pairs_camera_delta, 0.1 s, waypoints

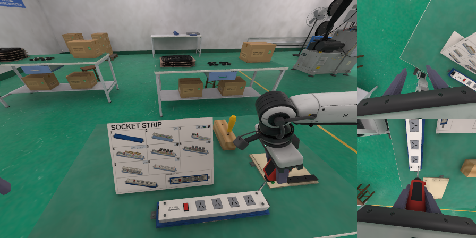R 311 167 415, 43 73 54, 4 -61 79, 42. L -398 160 254, 0 79 61, 72 -43 55, 67. Base. Camera 1390, 0 -79 -61

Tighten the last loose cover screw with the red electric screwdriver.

R: position x=+2 y=+8 z=-12 rotation rx=+0.0 ry=+0.0 rz=+0.0 grip=-10 | L: position x=+0 y=+0 z=+0 rotation rx=+0.0 ry=+0.4 rz=+0.3
